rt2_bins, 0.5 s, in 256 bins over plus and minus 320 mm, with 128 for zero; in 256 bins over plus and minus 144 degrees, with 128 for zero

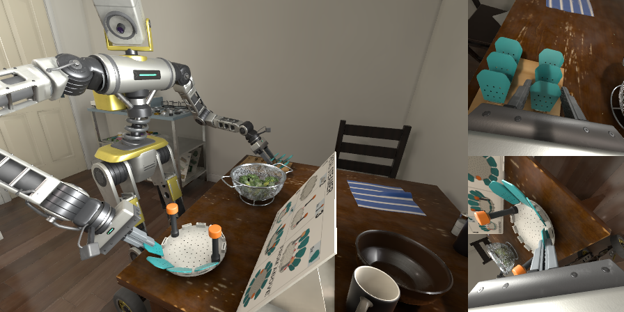R 398 -306 75, 37 52 -77, -44 -63 -64, 1. L 461 409 61, 68 7 -73, 10 -99 0, 57. Base. Camera 796 -573 484, -46 81 -37, 87 49 1

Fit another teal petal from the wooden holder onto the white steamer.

0 139 122 126 128 128 144 254 128 106 153 128 127 116 135 128 128 128
